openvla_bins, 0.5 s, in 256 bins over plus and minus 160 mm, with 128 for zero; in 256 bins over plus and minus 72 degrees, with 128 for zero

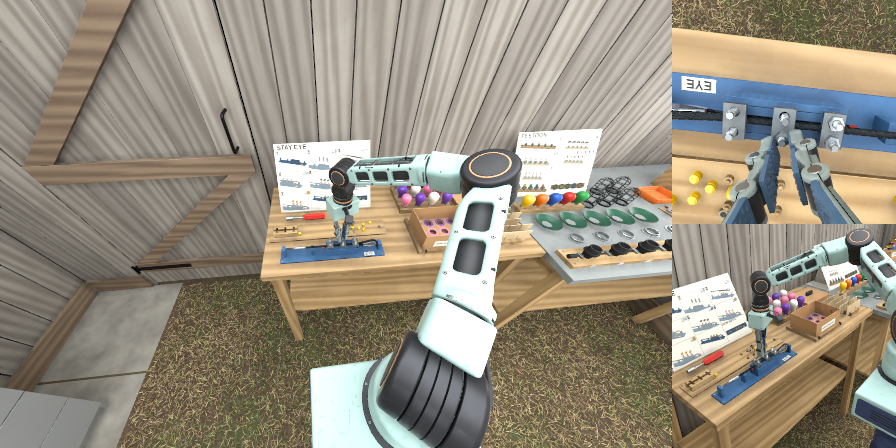R 22 44 847, 0 68 73, -89 34 -32, 13. Base. Camera 725, 0 -69 -73

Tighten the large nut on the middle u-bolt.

134 128 128 128 198 204 16 128 128 128
